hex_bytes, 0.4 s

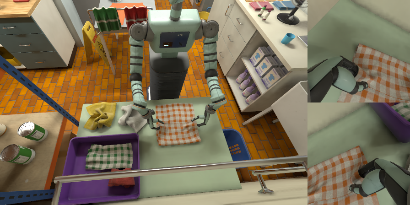R 60 832 320, 88 47 8, -29 66 -69, 14, tips 13 26 105, 18 53 106, 3 52 105. L 264 833 340, -88 47 -5, -39 -67 64, 13, tips 13 -27 104, 17 -52 105, 3 -52 105. Base. Camera 1716, 1 86 50, 100 -1 0

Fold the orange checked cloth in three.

80C7B07FD800800800B327E77FE7F97FA8237F68018457FD80D84F7F7800800800B517FB8267F78067C78007FF7AD7FF800800800
